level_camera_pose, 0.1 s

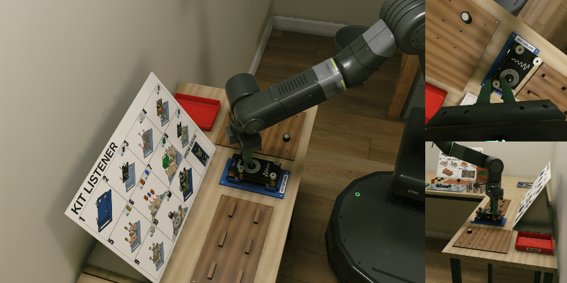R 16 930 700, 0 100 0, 31 0 -95, 22. Camera 995, -6 78 63, 100 8 0
R504732425500600500531500405022

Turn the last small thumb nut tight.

R504733425500600500574500432022
